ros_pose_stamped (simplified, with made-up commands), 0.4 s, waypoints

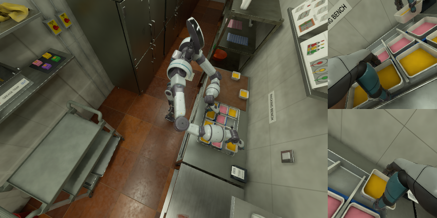R 744 -549 132, 1 -1 -100, 100 -2 1, 98, tips 21 0 154, 30 118 155, 6 118 155. L 494 -259 78, -2 4 -100, -100 1 2, 96, tips 21 -1 153, 30 -117 155, 6 -118 155. Base. Camera 157 -1013 1288, -15 44 -89, 93 37 3
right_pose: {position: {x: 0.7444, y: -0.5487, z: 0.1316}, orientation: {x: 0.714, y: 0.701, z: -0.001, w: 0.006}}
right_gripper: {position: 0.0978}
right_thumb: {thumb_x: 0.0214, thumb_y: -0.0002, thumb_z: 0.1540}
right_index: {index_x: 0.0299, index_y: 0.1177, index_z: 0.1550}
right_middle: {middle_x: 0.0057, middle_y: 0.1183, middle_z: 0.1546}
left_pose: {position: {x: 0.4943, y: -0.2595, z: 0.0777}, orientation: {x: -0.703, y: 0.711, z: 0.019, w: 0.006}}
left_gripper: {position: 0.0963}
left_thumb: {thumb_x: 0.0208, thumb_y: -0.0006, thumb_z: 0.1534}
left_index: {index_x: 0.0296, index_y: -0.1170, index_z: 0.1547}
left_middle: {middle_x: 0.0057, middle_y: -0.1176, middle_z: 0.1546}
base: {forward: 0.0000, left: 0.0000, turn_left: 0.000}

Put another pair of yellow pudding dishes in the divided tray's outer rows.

right_pose: {position: {x: 0.7441, y: -0.5478, z: 0.1334}, orientation: {x: 0.713, y: 0.701, z: -0.001, w: 0.006}}
right_gripper: {position: 0.0830}
right_thumb: {thumb_x: 0.0226, thumb_y: 0.0318, thumb_z: 0.1540}
right_index: {index_x: 0.0290, index_y: 0.0970, index_z: 0.1563}
right_middle: {middle_x: 0.0058, middle_y: 0.1061, middle_z: 0.1545}
left_pose: {position: {x: 0.5055, y: -0.2589, z: 0.0607}, orientation: {x: -0.703, y: 0.711, z: 0.015, w: 0.009}}
left_gripper: {position: 0.0813}
left_thumb: {thumb_x: 0.0226, thumb_y: -0.0356, thumb_z: 0.1523}
left_index: {index_x: 0.0298, index_y: -0.0935, index_z: 0.1557}
left_middle: {middle_x: 0.0058, middle_y: -0.1059, middle_z: 0.1544}
base: {forward: 0.0000, left: -0.0001, turn_left: 0.000}
